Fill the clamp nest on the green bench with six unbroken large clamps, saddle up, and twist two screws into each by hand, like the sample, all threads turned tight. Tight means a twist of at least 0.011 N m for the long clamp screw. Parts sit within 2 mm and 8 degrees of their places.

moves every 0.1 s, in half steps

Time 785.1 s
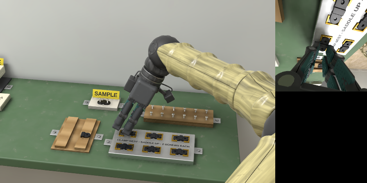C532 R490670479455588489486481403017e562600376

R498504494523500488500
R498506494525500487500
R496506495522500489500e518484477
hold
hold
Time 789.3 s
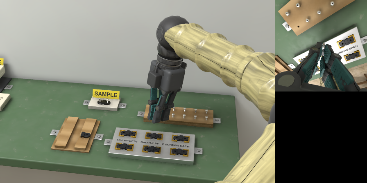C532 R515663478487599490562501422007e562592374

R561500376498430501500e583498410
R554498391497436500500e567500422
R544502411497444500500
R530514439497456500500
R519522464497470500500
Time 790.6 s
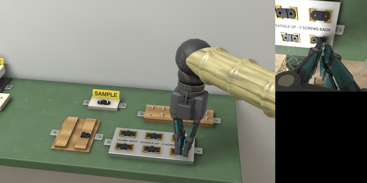C532 R528667454494599484594500465007e580593354

R498502504500500503500
R498502504
hold
hold
hold
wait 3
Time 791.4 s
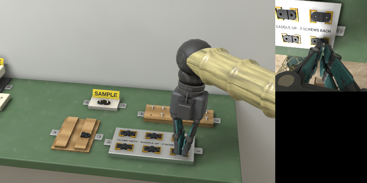C532 R528667454492598484594501465007e580593354

R498504501
R498506501
R499506498
R499504498
hold
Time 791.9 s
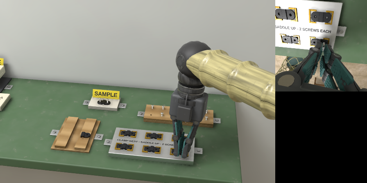C532 R528669454492598484594501465007e580594354

hold
hold
R500502500
hold
R500504500
hold
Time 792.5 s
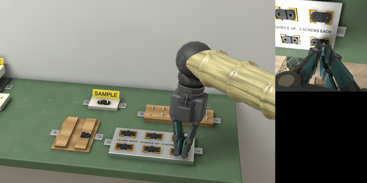C532 R528669454492598484594501465007e580594354

hold
hold
R492502503499544498500e504504495
R486504505499586496500e504496492
R486502508499604498500e506490488
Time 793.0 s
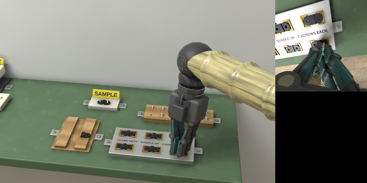C532 R526669455488599488573500431007e580594353

R488502511499606498500e507486485
R492502513500608500500e505482484
R493504515500606500500e504480485
R498504514500602500500e502478486
R501504514500602500500e501474487
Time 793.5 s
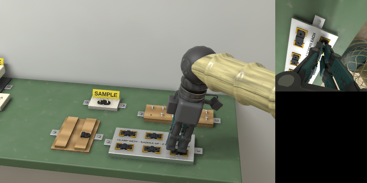C532 R525669459483599503484500401007e581588349

R503502515500600500500e497472490
R505502514500596500500e492468493
R508502511500596500500e489464495
R510502510500596500500e486460498
R510502507500586500500e484462502
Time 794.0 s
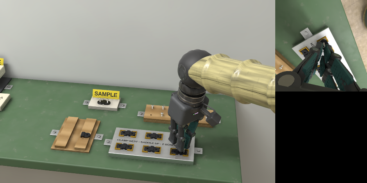C532 R527669462491598515413500450007e579579348

R511502505500570500500e484468505
R504502502500524500506e494490502
R493502498499460498500
R488502494500418500500e518538497
R487498492500406500500e520546497
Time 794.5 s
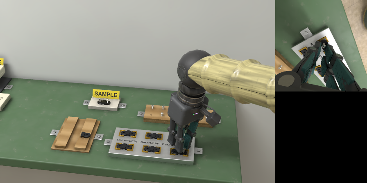C532 R526670462489599513424500435013e579579348

R489498488500404500500e516542501
R492498489501402502500e511536505
R495498486501402502500e508534507
R495500484500398500500e504532509
R498500484500396500500e499528516
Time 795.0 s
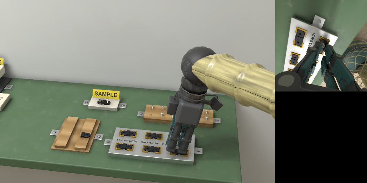C532 R525669458483599499505500400013e581589349

R502498486500394500500e496524518
R505498486500394500500e493516518
R508500487500398500500e493516518
R507498490498414501500e493512515
R505500494498444501494e496506508
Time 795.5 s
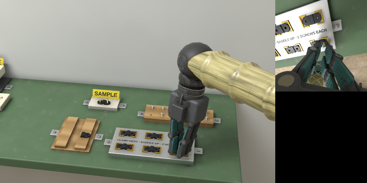C532 R526669455489598486580500439013e580594353

R498500501500510500500e500498500
R490500510500574497500e503488490
R489498513499602498500e505486486
R491500514500606500500e507484482
R495500514502604499500e506478481
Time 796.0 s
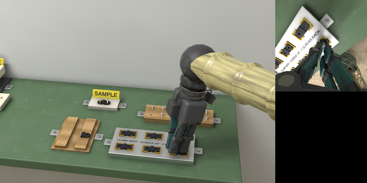C532 R525669457483599496522500402007e581591351

R498500514502602499500e503474483
R501498514500602500500e501476487
R503498515500598500500e497470490
R507500512500596500500e492466493
R508500511500596500500e489462495
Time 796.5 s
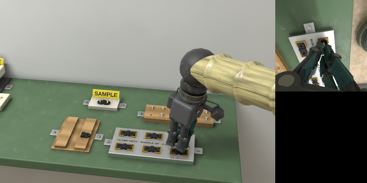C532 R526669461487599511436500423007e580583348

R510500510500596500500e486460498
R510500507502588499500e483460500
R508500504500570497505e484468502
R503498500500520500500
R493498498500458500500
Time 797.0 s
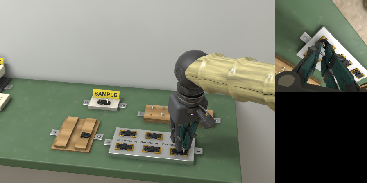C532 R527669462494598516407500463012e577576348

R490502493500418500500e518538497
R487500492500404500500e517544503
R490500490498402501500e514542505
R491498487498402501500e511538505
R494500485500400500500e508536507
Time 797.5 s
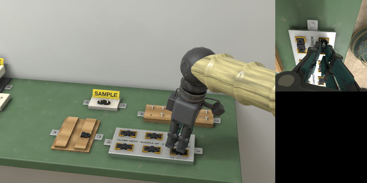C532 R525669459484599505470500405012e581586348

R497500485500400500500e503530510
R499500486500396500500e499526513
R501500484500394500500e496520515
R504500485498394501500e495520516
R508498487498400501500e493516518
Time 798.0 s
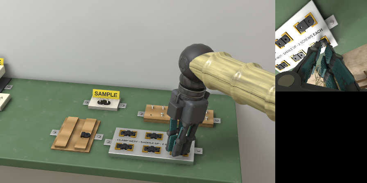C532 R526669455486598489561500421012e581592352

R509500491500416500500e493510515
R504500495500450500495e496504508
R497500502500516500500
R491500509500578500500e505490489
R489500513500604500500e507488485
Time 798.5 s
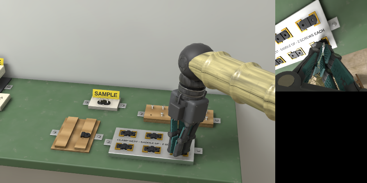C532 R525669456486598490555500417007e580593352

R492500513500606500500e507484482
R496500515500604500500e505480484
R499500516500602500500e502476486
R501500514500600500500e499474488
R503500515502598499500e496470491
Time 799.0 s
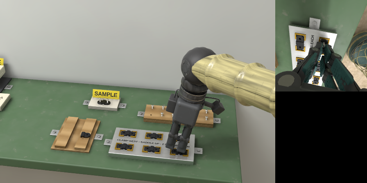C532 R525669460484598506465500406007e581587349

R507500512500596497500e492466493
R508500511500596500500e488462497
R510500510500596500500e484460499
R510500507500584500500e484464502
R510500503500568500505e485468503
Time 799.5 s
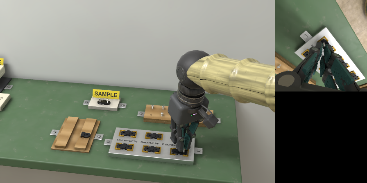C532 R527669462493598516407500463007e578577348

R501500502500516500500e497492500
R492500496500452500500
R490500493500414500500e518538497
R489498491500404500500e519544499
R487500489500402500500e514544505
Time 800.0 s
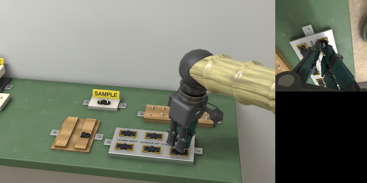C532 R526669461487599510439500421012e580582348

R491500487500402500500e509538506
R495500486500400500500e506534508
R497500485498398501500e501530514
R498500484498396501500e499528516
R501498484500394500500e496522515
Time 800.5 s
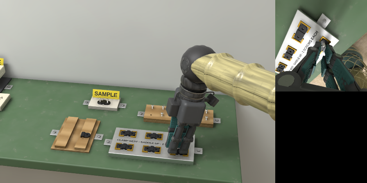C532 R525669457484599495528500404012e581591350

R505500484500394500500e495518516
R509500489500402500500e495514514
R507498492498420501500e493510515
R505500494498442501500e496506508
R503500498500470500500
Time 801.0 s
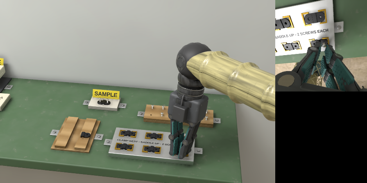C532 R527669454491598485585500447012e580594354

hold
hold
R498498501500500500500
hold
R497500500500514500495
R492500503500554500500e504496492
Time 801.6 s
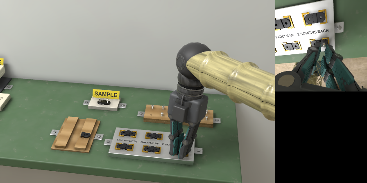C532 R526669454490598486581500441009e580594354

R490500510502590499500e508492484
R491500514500606500500e507486485
R492500513500608500500e505480484
R496500515500604500497e504478485
R499500516500600500500e502478486
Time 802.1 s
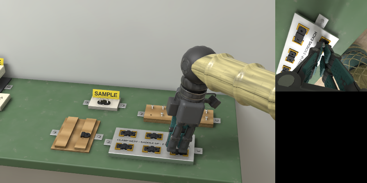C532 R525669458483598500499500400007e581590350

R502500516500600500500e499474488
R505500514500598500500e496470491
R507500512500596500500e492466493
R508500511499598498500e489462495
R509500509499596498500e484460499
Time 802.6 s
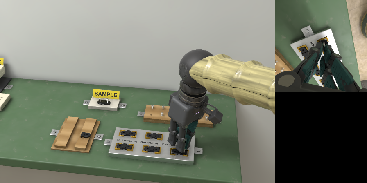C532 R526669462489599513421500439007e580581348

R509500506502584499500e484462502
R510500503502564499506e487472502
R500500500500508500500
R492500496500446500500
R490498493500412500500e518538497
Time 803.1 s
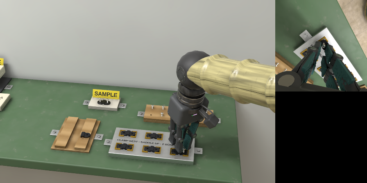C532 R527669462491598515416500446013e578577348

R489498491500404500500e519546499
R489500488498402501500e514544505
R491500487498402501500e509540509
R493500488500400500500e504532509
R495500486500398500500e501528512
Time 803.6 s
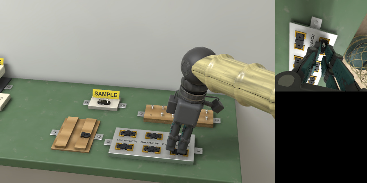C532 R525669458483599501492500400013e581588349

R498500484500396500500e499526513
R504500485500396500500e496522515
R507500485498394501500e495520516
R509498489498400501500e493512515
R507500492500420500500e494508512
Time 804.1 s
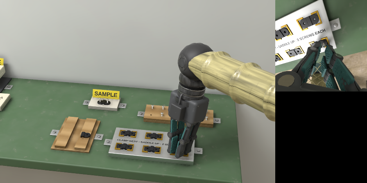C532 R526669455489598487575500434013e580593353

R502500496500462500494
R495500504500532500500
R490498510500586500500e506490488
R491500511500604500500e507486485
R492500513500606500500e505480484
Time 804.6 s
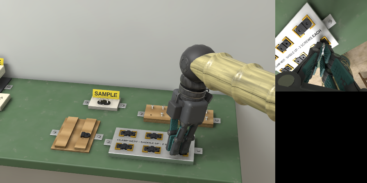C532 R525670457484598494534500406007e581592352

R496500515502602499500e504478485
R499498516502602499500e502476486
R501500514500600500500e499474488
R505498514500598500500e496470491
R507500512500596500500e492466493
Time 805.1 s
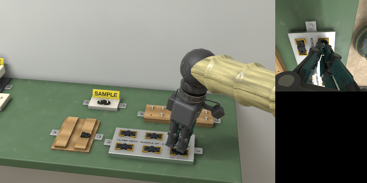C532 R525669461486599509446500416007e581585348

R508500511500596500500e488462497
R511500509500596500500e484458499
R509498506500582500500e484462502
R508500504499560498505e485472503
R500500500499504498500e498500501
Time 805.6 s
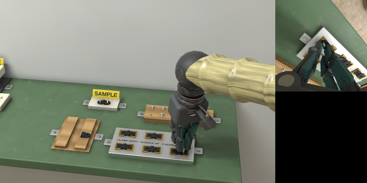C532 R528670462495599516405500469012e577576348

R492498496500444500500e513526498
R490500493501412502500e519538496
R489500491501404502500e516542501
R487500489500404500500e512540503
R491500487500404500500e508534507
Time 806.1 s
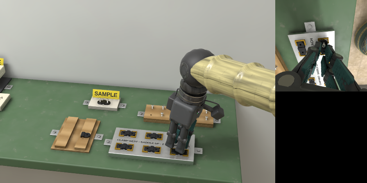C532 R525669460485599508456500410012e581584348

R495500486500402500500e504532509
R497500485500398500500e502532513
R498500484500396500500e499528516
R501498484500396500500e496522515
R505500486498398501500e493518518
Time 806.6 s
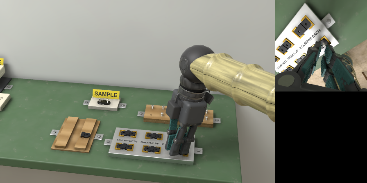C532 R525670456485599492547500412012e581592351

R507498490498416501500e493512515
R507500492500436500500e495508511
R504500495500464500500
R500500500500486500500
hold
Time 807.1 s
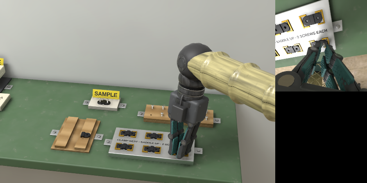C532 R526670455489598486578500437012e580594353

hold
R502498496500478500500
R506498495500456500494
R503500498500466500500
R500500500
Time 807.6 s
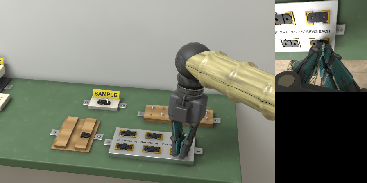C532 R527669454492598484589500455007e580594354

hold
R499500498500506500500
R494500502500538500500e505504494
R490500507500574500500
R490500510500590500500e506492488
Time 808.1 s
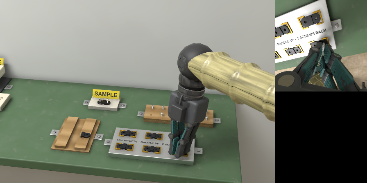C532 R526669455487598488567500426007e580593353

R491500511500592500500e507488485
R492500513500592500500e505486486
R495500514500594500500e505484486
R498500514500594500500e504480485
R501500514499592498500e501476487
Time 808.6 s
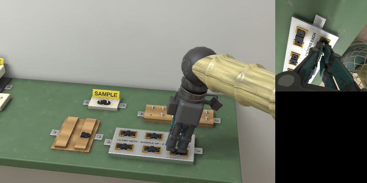C532 R525670459482598502488500401007e581589349

R502500513499582498500e497476492
R503500510502570499500e497478492
R502500506502554499500
R504500505500542500500
R502500503500522500500
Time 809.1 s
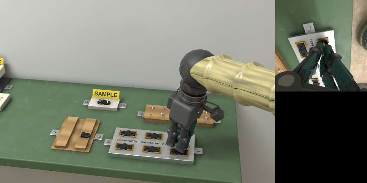C532 R525670461486598510440500420007e580583348

R501500502500508500500
R500500500
hold
R500500500500500500505
hold
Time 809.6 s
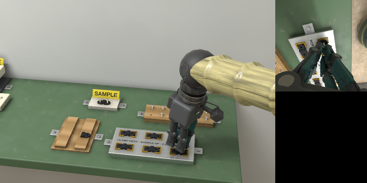C532 R526670461486598511438500421011e580583348

hold
hold
R497498500500496500500
R496498498500480500500
R496498495500466500500e506516501
R496500495500466500500
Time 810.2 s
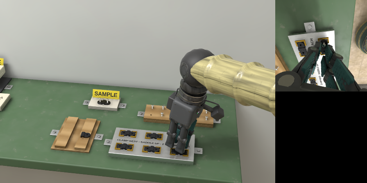C532 R525669460485598509449500414012e581584348

R498500497500474500488
R499500498500486500500
hold
hold
R497500500500504500500
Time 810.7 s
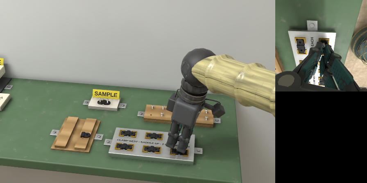C532 R525670460484598507460500408006e581586348

R500500503500520500500
R501500504500538500500
R502500506500538500500e499490496
R502500503500530500500
R501500502500516500500
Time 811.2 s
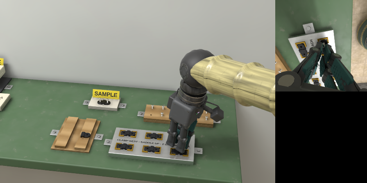C532 R526670461486598511438500421007e581583348

hold
hold
R500500500500500500510
R500500500500502500506
hold
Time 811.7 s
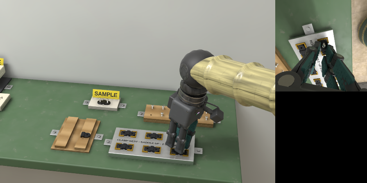C532 R526670461486598511436500423015e580583348

hold
R498496501
R498484501500498500500
R496472508500496500500
R488472528500490500500
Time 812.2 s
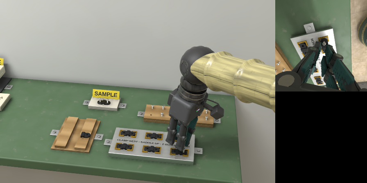C532 R525667462486598511437500422013e580582348

R478480551500482500500e473508547
R467492576499476498500e457520571
R462498594500472500500
R457500603500468500500
R456500609502468499500
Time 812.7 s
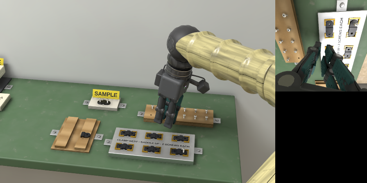C532 R517664482484598507456499410013e567586367

R456500606502468499500e418538592
R460502598502468499500e418544584
R465504585503470500500
R472506570503476500500
R481514546502482499500
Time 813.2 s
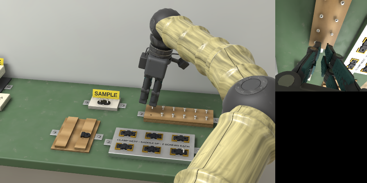C532 R507665506482598502483499402013e545596388

R490522524502490499500
R497516510503496498500
hold
R499498498
R499500498500500500500
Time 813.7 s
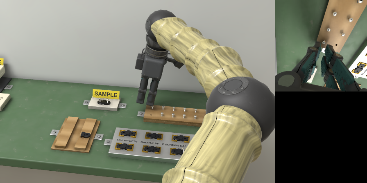C532 R506668509483599502487500401013e542598391

R500502500
R500508500
R500514500
R499516498
R500514500
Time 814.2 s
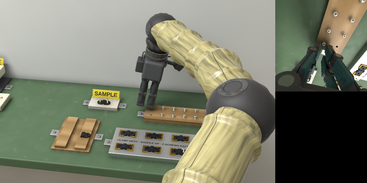C532 R506670509483599502487500401013e542599391

hold
hold
R499500498500500500494
hold
hold
